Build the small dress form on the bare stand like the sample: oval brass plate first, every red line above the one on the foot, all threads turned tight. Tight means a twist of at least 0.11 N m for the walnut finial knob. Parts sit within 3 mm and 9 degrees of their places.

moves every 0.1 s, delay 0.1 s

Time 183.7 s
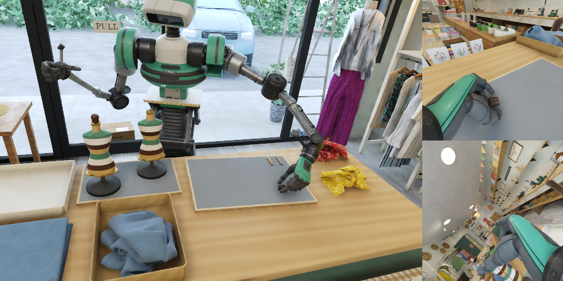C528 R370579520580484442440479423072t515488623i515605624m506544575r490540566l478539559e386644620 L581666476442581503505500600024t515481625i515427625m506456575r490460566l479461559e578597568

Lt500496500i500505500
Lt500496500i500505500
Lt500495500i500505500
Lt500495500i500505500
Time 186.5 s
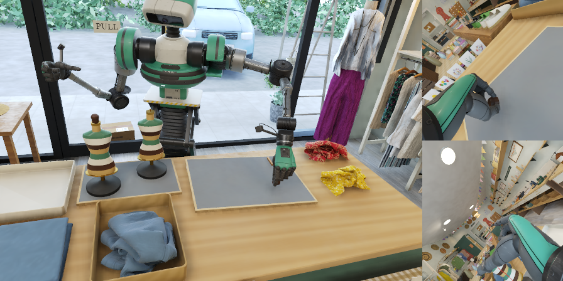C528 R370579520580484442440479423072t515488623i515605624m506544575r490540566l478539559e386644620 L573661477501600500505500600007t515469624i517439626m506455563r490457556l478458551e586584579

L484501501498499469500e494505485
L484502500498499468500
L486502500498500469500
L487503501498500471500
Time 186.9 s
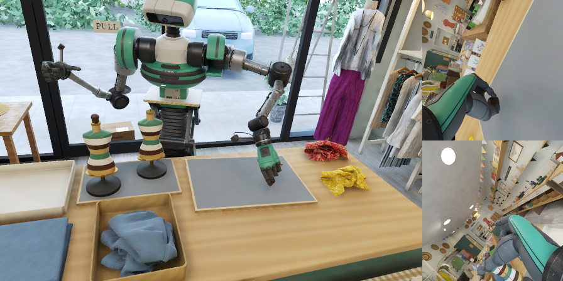C528 R370579520580484442440479423072t515488623i515605624m506544575r490540566l478539559e386644620 L568661477544590498504500600007t515469624i517439626m506455563r490457556l478458551e584586573

L489504501498500477500
L492506501499500483500
L496508501500500490500
L499510501500500496500t503486496i501515495
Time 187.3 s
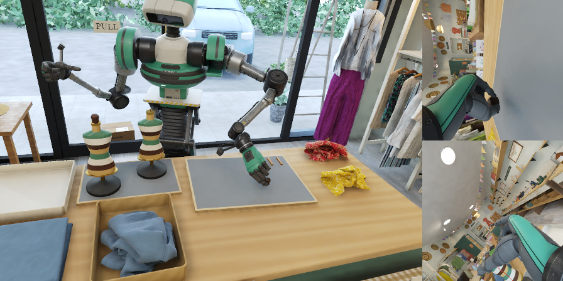C528 R370579520580484442440479423072t515488623i515605624m506544575r490540566l478539559e386644620 L564663478572570496505500600007t515469624i517439626m506455563r490457556l478458551e578593565

L501507501
L500503500
hold
hold
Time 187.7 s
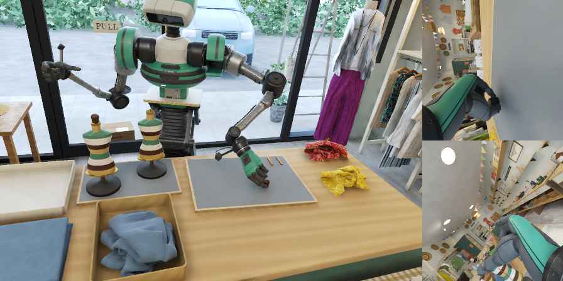C528 R370579520580484442440479423072t515488623i515605624m506544575r490540566l478539559e386644620 L564665478574567496505500600007t517469624i515439626m506455563r490457556l478458551e577595564

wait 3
L500501500
L500503500
L500505500
L500505500t500486496
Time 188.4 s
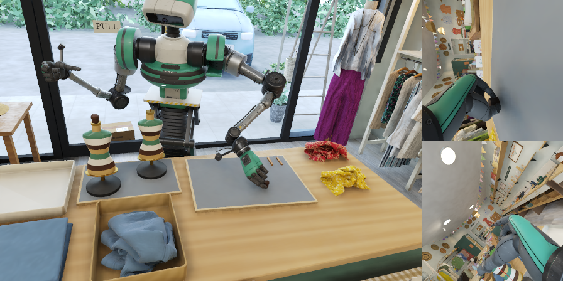C528 R370579520580484442440479423072t515488623i515605624m506544575r490540566l478539559e386644620 L564666478574567496505500600007t517469624i515439626m506455563r490457556l478458551e577595564

L500504500
L500500500
hold
L501499500
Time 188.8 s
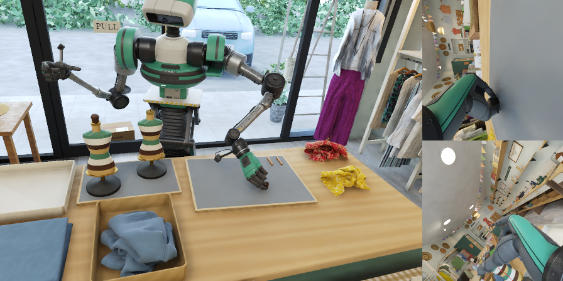C528 R370579520580484442440479423072t515488623i515605624m506544575r490540566l478539559e386644620 L564667478574567497505500600007t516469624i515439626m506455563r490457556l478458551e577595564

hold
hold
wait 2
Lt501487496i502514495
L500499500500500501500t500494498i501507498
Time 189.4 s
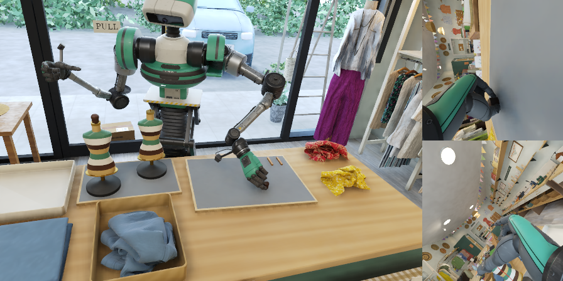C528 R370579520580484442440479423072t515488623i515605624m506544575r490540566l478539559e386644620 L564667478574567496505500600007t516469624i515439626m506455563r490457556l478458551e577595564

L500499500500500502500t500501500i500499500
hold
Lt500501500i500498500
Lt500502500i500498500
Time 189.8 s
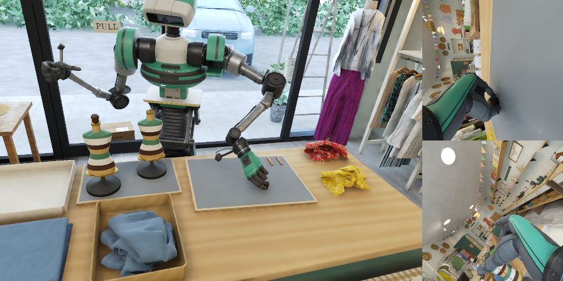C528 R370579520580484442440479423072t515488623i515605624m506544575r490540566l478539559e386644620 L564667478573568496505500600010t516471625i515438626m506455563r490457556l478458551e577595564

L500499500t500503500i499497500
L500492500500500502500t500508500i499491500m500500503r500501502l500500502
L501483500500500505500t500512500i500487500m500501507r500502506l501502505
L501476501501501507500t500516500i500484500m500501504r500501504l501503505
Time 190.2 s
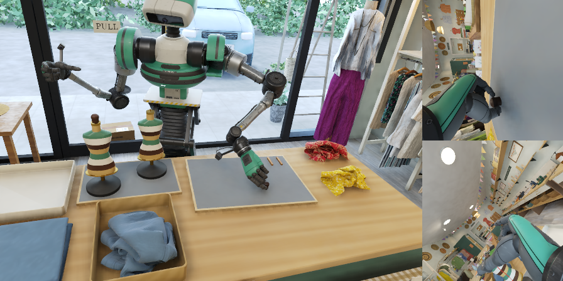C528 R370579520580484442440479423072t515488623i515605624m506544575r490540566l478539559e386644620 L564665478572570496505500600019t515477625i515431626m506455565r490458557l478458552e578594565

L502475501501502510500t499517500i500483500m500501507r501503504l501502505
L503482501502506514500t500512500i500487500r501502504l500500503
L504490501503510518500m500500505l500500502
L505494502504514522500r500500502l500500502
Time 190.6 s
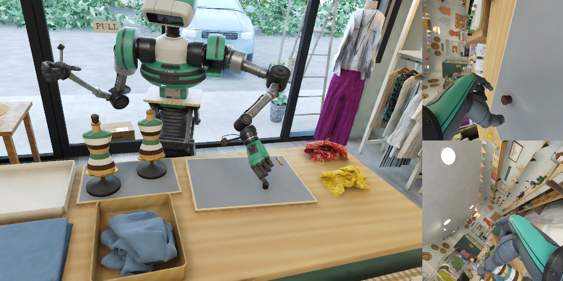C528 R370579520580484442440479423072t515488623i515605624m506544575r490540566l478539559e386644620 L564657478558581494511499599045t515495625i515412626m506456573r491461563l478460558e582588571

L506494502505516524500r499499502
L506494501506515523500
L505495500507514521500
L505496499507513519500
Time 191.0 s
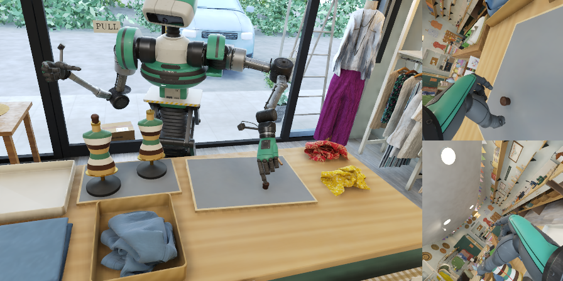C528 R370579520580484442440479423072t515488623i515605624m506544575r490540566l478539559e386644620 L565655479526596492533499594048t515496625i515411626m506456574r490460565l478461559e587582580

L504496498507511517500
L502497499506509513500
L501498500504506509500
L501499501502504506500
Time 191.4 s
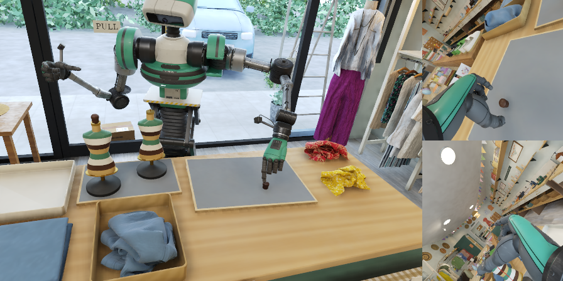C528 R370579520580484442440479423072t515488623i515605624m506544575r490540566l478539559e386644620 L566654478504600499547499588048t515496625i515411626m506456574r490460566l478461559e586582579

hold
L499500500
hold
L500500500
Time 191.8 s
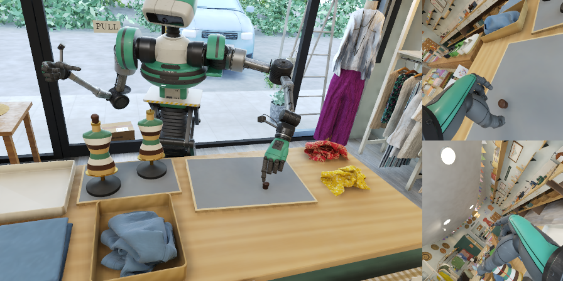C528 R370579520580484442440479423072t515488623i515605624m506544575r490540566l478539559e386644620 L566654478500600500549500587048t515496625i515411626m506456574r490460566l478461559e586582579

hold
Lt500501500i501498500m500500503
Lt500505500i503493500m499498518
Lt500511500i506489500m498481539
Lt500514498i506490499m499449545
Lt500511498i506491498m501446531
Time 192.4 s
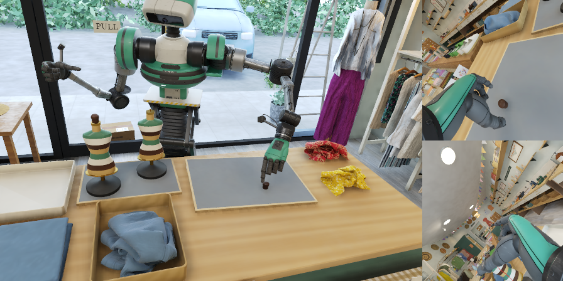C528 R370579520580484442440479423072t515488623i515605624m506544575r490540566l478539559e386644620 L566654479500600500549500587058t515502625i518403626m505454595r490460566l478461559e586582578

Lm502464511
Lm501480500
hold
hold
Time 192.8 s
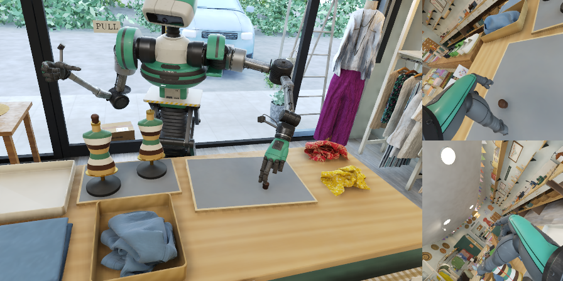C528 R370579520580484442440479423072t515488623i515605624m506544575r490540566l478539559e386644620 L566654479500600500549500587096t515512623i524397625m506400626r490460566l478461559e586582578

Lm500498500
hold
L500500500t500491501i500504500m500506500
L500503500t500485501i500509500m500512500
L500505500t500485501i500510500m500513500
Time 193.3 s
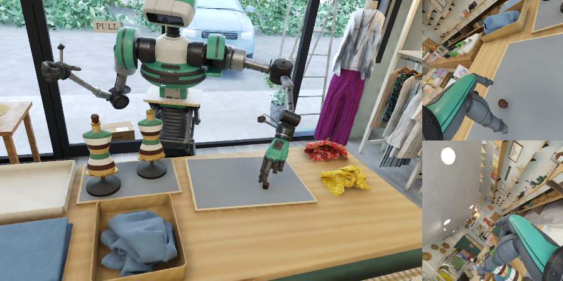C528 R370579520580484442440479423072t515488623i515605624m506544575r490540566l478539559e386644620 L566654478500600500549500587094t515507624i524400626m506397625r490460566l478461559e586582578

L500506500t500487500m500513500
L500506500t500487500i500508499m500512500
L500506500t500487500i500511500m500512500
L500506500t500487500i500511500m500512500
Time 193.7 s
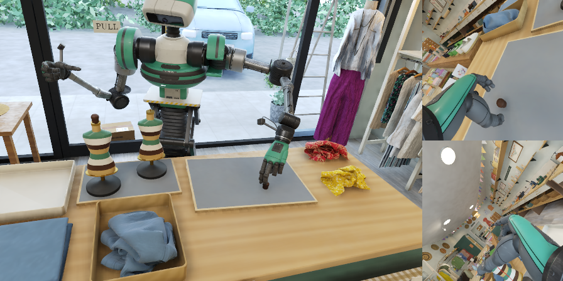C528 R370579520580484442440479423072t515488623i515605624m506544575r490540566l478539559e386644620 L566657478500600500549500587062t515490624i524412625m506414625r490460566l478461559e586583578

L500507501i500512500m500512500
L500507501t500498500i500510500m500505500
L500506500t500499500i500505500m500504500
L499505499t500499500
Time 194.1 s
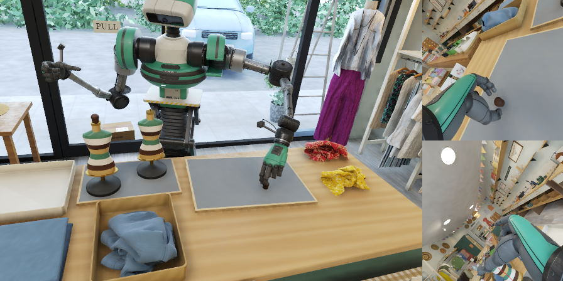C528 R370579520580484442440479423072t515488623i515605624m506544575r490540566l478539559e386644620 L566660479500600500549500587040t515480624i524426626m506426625r490460566l478461559e585584577

L499506500t501487498i500505499m500507499r500500498l501500498
L500506500t500499500i500501500m500501500r500500501l501500500
L501506500r500500501
L500506500
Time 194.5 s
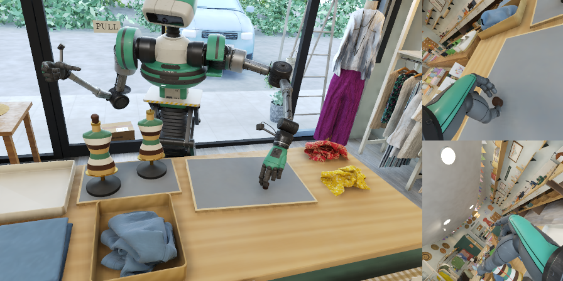C528 R370579520580484442440479423072t515488623i515605624m506544575r490540566l478539559e386644620 L566662478500600500549500587031t516475624i524429625m506429625r490460565l479461559e585585577

L500506500
L500506500
L500505500
L500504500
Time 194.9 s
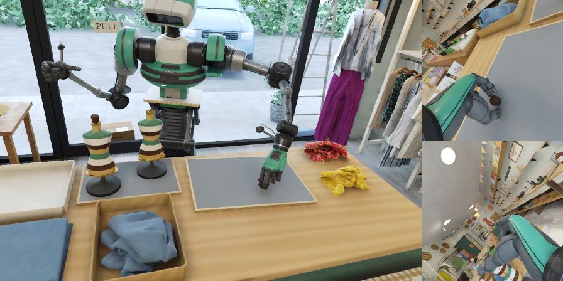C528 R370579520580484442440479423072t515488623i515605624m506544575r490540566l478539559e386644620 L566665478500600500549500587036t515479624i524428626m506428625r490460566l479461559e585586576

hold
hold
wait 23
Lt500495500i500506500m500504500
hold
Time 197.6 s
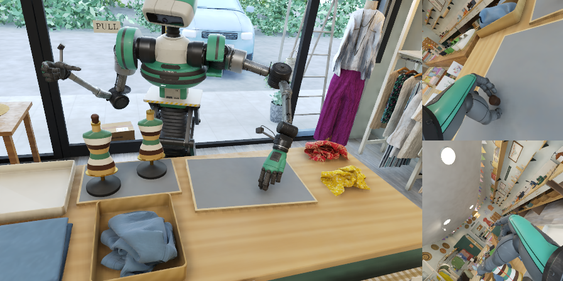C528 R370579520580484442440479423072t515488623i515605624m506544575r490540566l478539559e386644620 L566666478500600500549500587036t515479624i524428626m506428625r490460566l479461559e585586576

Lt500495500i500506500m500504500
Lt500496500i500506500m500504500
Lt500496500i500506500m500504500
Lt500496500i500506500m500504500
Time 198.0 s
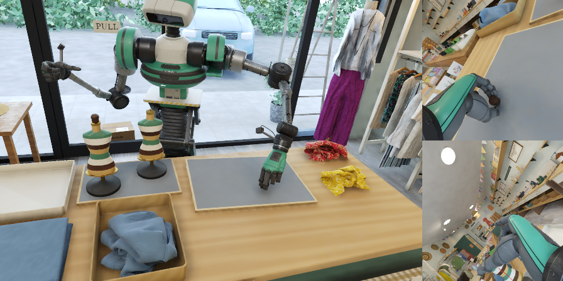C528 R370579520580484442440479423072t515488623i515605624m506544575r490540566l478539559e386644620 L566666478500600500549500587023t515472624i524436626m506434625r490460566l479461559e585586576

Lt500496500i500506500m500504500
Lt500501500i500501499m500505500
Lt500496499i499503499m500501500
Lt501488497i499505498m500503498r500500498l500500498
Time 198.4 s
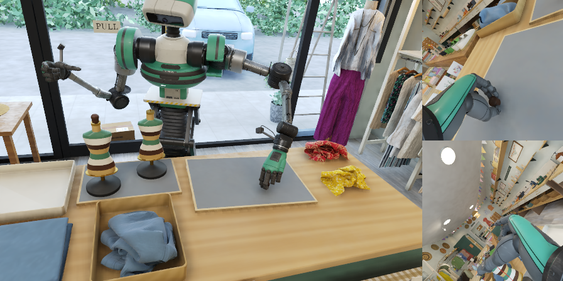C528 R370579520580484442440479423072t515488623i515605624m506544575r490540566l478539559e386644620 L566666478500600500549500587019t515473625i524440626m506437626r490460566l479461559e585586576

Lt501482495i499508498m500505497r500500497
Lt502482495i499509497m500507497l501500497
Lt501484495i498510497m500508497r500500497
Lr500500497l501500498
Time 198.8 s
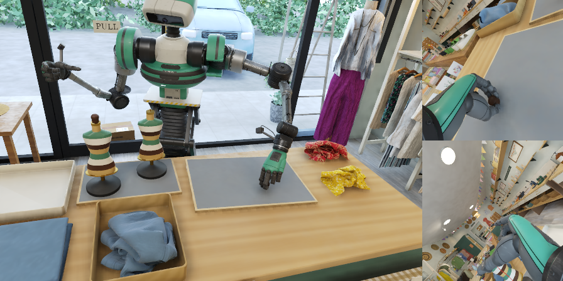C528 R370579520580484442440479423072t515488623i515605624m506544575r490540566l478539559e386644620 L566666478500600500549500587014t515468624i524441625m506437625r490460563l479460557e585586576

Lm500509497l500500498
Lr500500497l500500498
hold
Lt502484495r500499497l500499498
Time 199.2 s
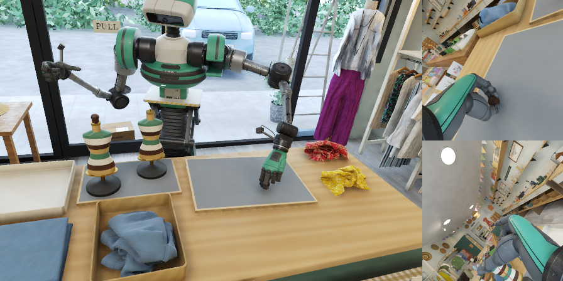C528 R370579520580484442440479423072t515488623i515605624m506544575r490540566l478539559e386644620 L566666478500600500549500587014t515469624i524441625m506437625r490460560l479460554e585586576

hold
hold
R502505498504498500500t500501500i500496501 L499491501r500499498l500499498
R504510496508496501500t500506502i500488502 L499482500
R505516495513493502500t500512501i500483501 L496475498500497500500
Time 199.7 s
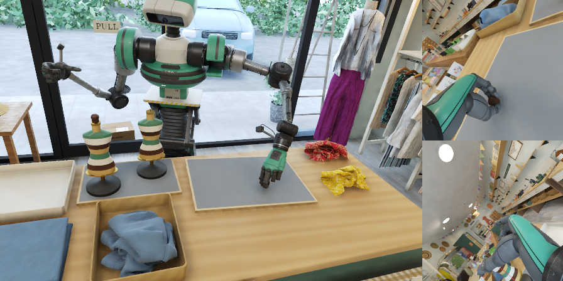C528 R371581519581486443441482421070t515489623i515603624m506544575r490540566l478539559e386644621 L566663479500600500549500587014t515469624i524441625m506437625r490459557l478459552e585586576

R507522494518490503500t500515501i500486501 L491470496501494500500r500498499
R511528492522488505500i500489500 L480464491501492500500
R513531491524486508500t500510500i500488500 L468461488500490500500
R515534491525484510500t500512500i500489500 L458460489500489500500e498492492
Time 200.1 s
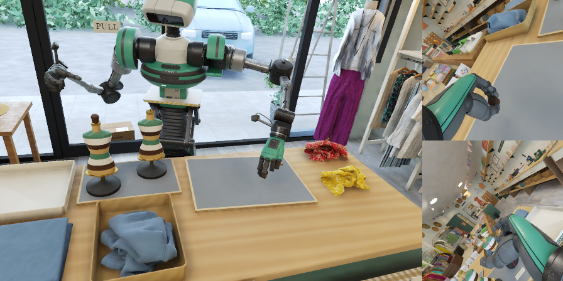C528 R375592517589506455455502411045t515504625i515584626m506544575r490540566l478539559e374639624 L560650476500600500540500592014t515469624i524441625m506437625r490457556l478458551e586583577

R517535492525483511500t500511500i500490500 L451460492500488500500
R521536493523482513500t500510500i500495500 L448461496500488500500
R524537494521481515500t500499500i500498500 L447464500500488500500
R530540496520482517500t500508499i501488498m500500499r500500499l500500499 L446465504500489501500
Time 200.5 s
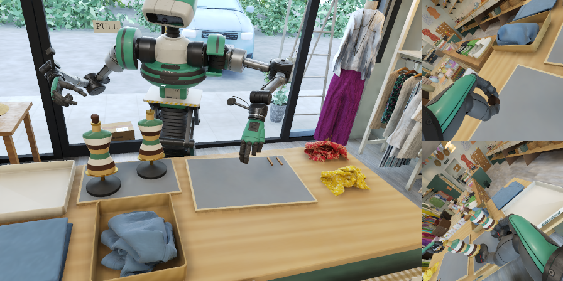C528 R383609515593533487477529407027t515517625i515574626m506544574r490540566l478539559e356627620 L539633473501600500524500597014t515469624i524441625m506437625r490457556l478458551e584580572

R535543497517483519500t500501500i500499500m500499500r500501500l501500500 L445467507501489501500
R540544499512487519500t500505500m501500500 L445468511501489500500
R544544499507491517500m500500501l500500501 L445470515500490500500e481493470
R548542497501497515500e497497482 L445471518500491501500e478491469
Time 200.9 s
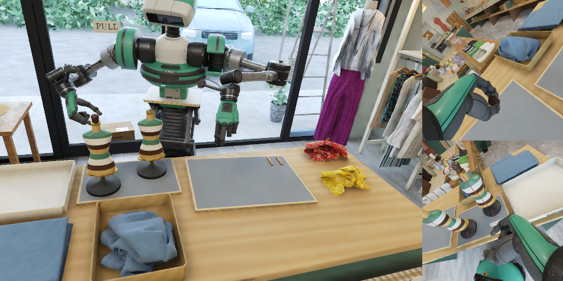C528 R399629516580557517487545411023t515520625i515572626m507543574r490541566l479539559e344615611 L515619476501600500508500600014t515469624i524441625m506437625r490457556l478458551e579580561

R550539495496503514500e507511485 L445472520501491501500e473491467
R552537492491509512500r500499500e517524488 L445474522501491500500
R553535488488513511500e528536490 L445475524500491500500
R553532484485516510500e541546491 L447477525500492500500
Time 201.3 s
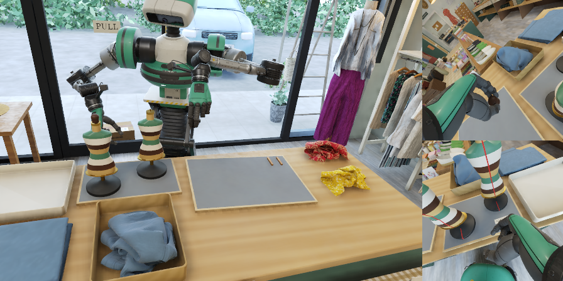C528 R419647513568573509474535410022t515521625i515573626m506543575r490540566l478539560e346617604 L491607485500600500494500600014t515469624i524441625m506437625r490457556l478458551e567576547

R551528482483517509500 L449478525501492500500
R545523482483516508500 L456482522501493500500
R537516483485514507500 L463485517500495500500e466483484
R528511487489511505500 L473490511e477478492
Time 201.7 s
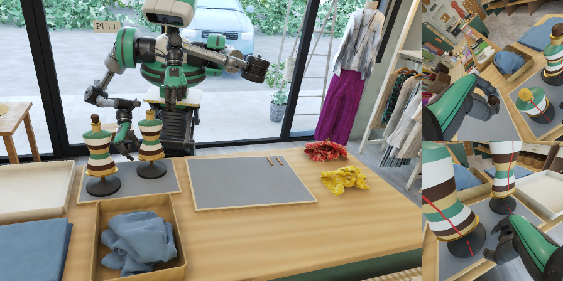C528 R438659505556579477451510414022t515521625i515573626m506543575r490540566l478539560e365636601 L470598494500600500483500598014t515469624i524441625m506437625r490457556l478458551e549571535

R519506491493508503500 L482494507e487481497
R510502495 L491497503e492489499
hold
R500500500499500500500
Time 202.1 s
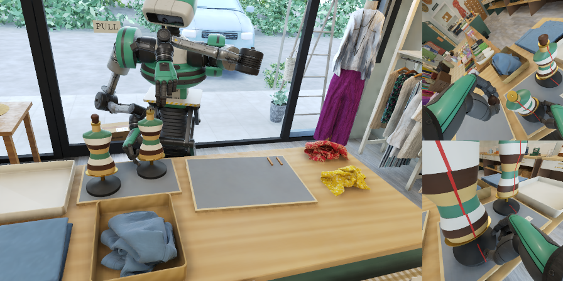C528 R445661501551579465442501418022t515521625i515573626m506543575r490540566l478539560e377642600 L463596496501600500482500598014t515469624i524441625m506437625r490457556l478458551e542563532

hold
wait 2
L500500500500499500500
R501500500
R502502499
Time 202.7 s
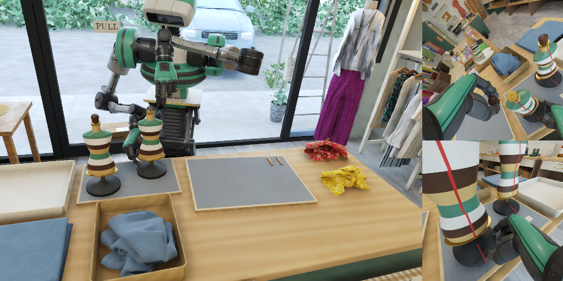C528 R445661501550579464442500418022t515521625i515573626m506543575r490540566l478539560e377642601 L463596496500600500481500598014t515469624i524441625m506437625r490457556l478458551e542563532

R502504499
R500505500
R500506500
hold
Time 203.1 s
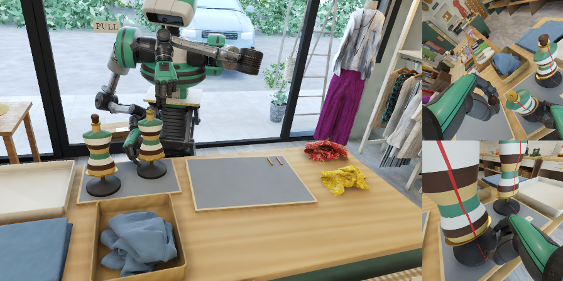C528 R445661501551578464443500418022t516521625i516573626m506543575r490540566l478539560e378642601 L463596497500600500481500598014t515469624i524441625m506437625r490457556l478458551e542563532

Rt499501500
hold
Ri499499500
Lt503484495i499508497m500509496
Ri498499499
Rt498501499 L497500499
L491501497
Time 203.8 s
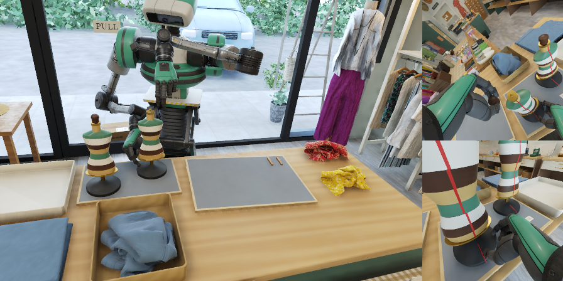C528 R445662501551578464443500418022t516521625i515572626m506543575r490540566l478539560e377642601 L463596497500600500481500598014t516468624i524442625m506437625r490457556l478458551e542563532

Rt498501500 L484502496
Rt499505500i500496500m500500499 L479503495
Rt501513498i502489498m500500497r500500498l501501498 L480504495
Rt501521495i503481495r500500497 L487505496
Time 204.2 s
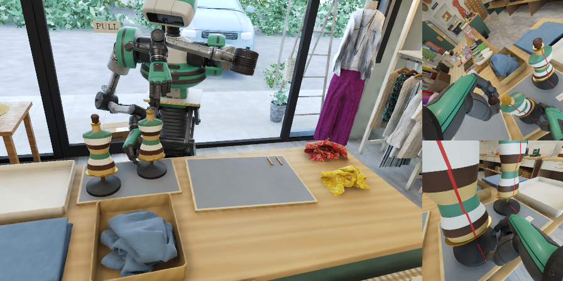C528 R445662501551578464443500418022t515521624i515573625m506543575r490540566l478539560e378642601 L457597495501600500481500598014t517469624i525442625m506438625r490457556l478458551e536563530

Rm500500497r500500497l501500497 L494505497
Rt500514497i501493499m500500497r500500497l501500497
Rt498493501i498516504m500500502r500500502l500500502
R498505497t497490502m500500502r500500502l500500502
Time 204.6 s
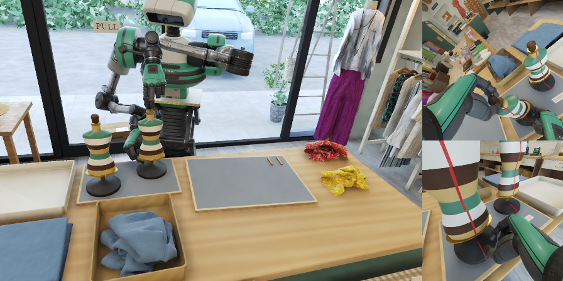C528 R446662502551578465443500418005t517529623i518555621m506543571r490540563l479539557e378642601 L454598495500600500481500598014t517469624i525442625m506438625r490457556l478458551e533564529

Rt497489502l500500503
Rt496490502i498510502m500500502r500501501
Ri498508501
Rt495491501i498507501 L501501499
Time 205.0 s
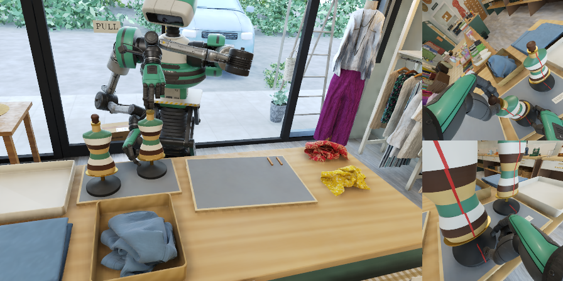C528 R445662501551578464443500418018t517524624i516570625m506543573r490540565l479539559e377642601 L453599494501600500481500598014t517469624i525442625m506438625r490457556l478458551e533564529

L501501499
Rt494490501
hold
Ri500501500
Rt493490500i501497500 Lt500484495i498507498
Rt493489500i501496500 L501502500
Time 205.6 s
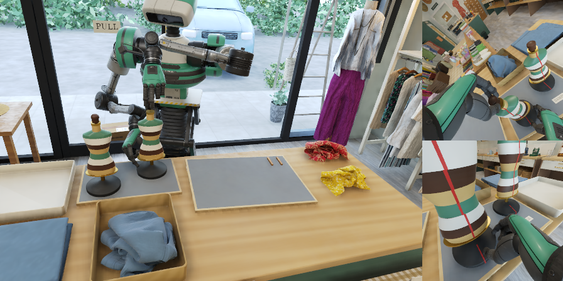C528 R444662501551578464443500418022t517523625i514576626m506543574r491541566l479539559e377642601 L454599494501600500481500598014t517469624i525442625m506438625r490457556l478458551e533564529

Rt492489500 L501504500
L501505499
R502506501t492489500 L500505499m499510496
Rt492489500 L500500500
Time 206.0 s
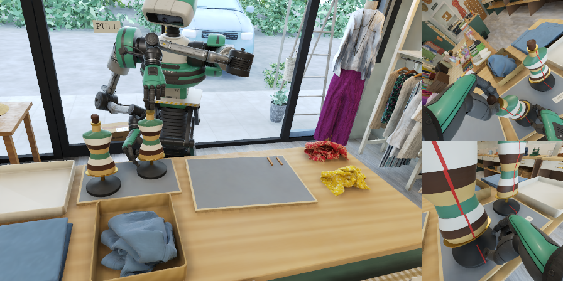C528 R445662500551578464442500418021t517522624i515573626m506543574r491541566l479539559e377642601 L454600494500600500481500598011t516467624i524444625m506438624r490457556l478458551e533565529

Rt491489500
hold
hold
Rt491489501
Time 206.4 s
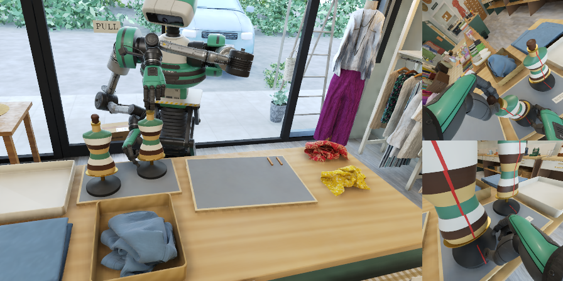C528 R445662500551578464442500418021t516522624i515573626m506543574r490541566l479539559e378642601 L454600494500600500481500598010t516467624i524445625m505438624r490457556l478458551e533565529

hold
hold
Rt491488500 L500501499
R502506502t490488500 L500503499
L501504500t499486495i499503499
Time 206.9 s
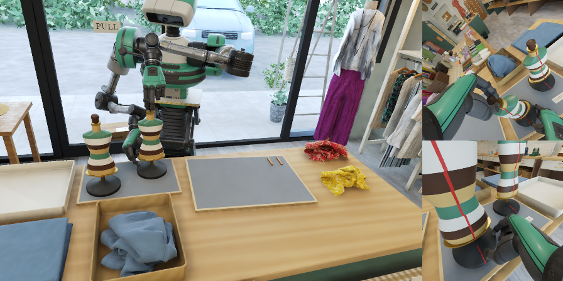C528 R445661500551578464442500418021t516522625i515573626m506543574r490541566l479539559e377642601 L454600494500600500481500598010t516466624i524445625m505438624r490457556l478458551e533565529

L500500500
hold
L500500499
hold
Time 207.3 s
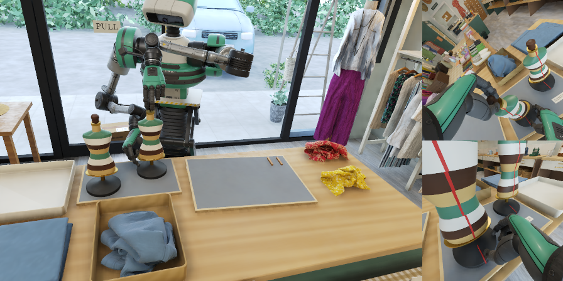C528 R445661500551578464442500418022t514521625i515573626m506543574r490541566l479539559e378642601 L453600494500600500481500598010t516466623i523445625m505438625r490457556l478458551e533565529

hold
hold
L500499501
R502506501t492490500 L498498502
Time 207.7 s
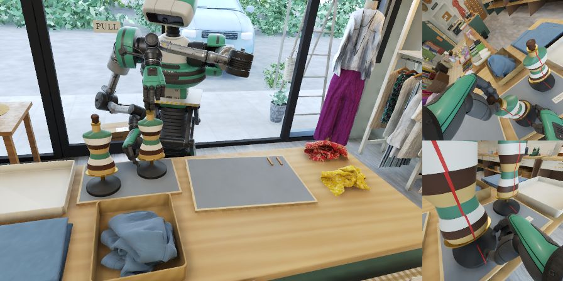C528 R445661500551578464442500418023t514520625i515573626m506543574r490541566l479539559e378642601 L453600494500600500481500598010t516466623i523445625m505438625r490457556l478458551e533565529

Rt492491499 L498498501
R502506502t493491499 Lt498486496
hold
Rt493492500
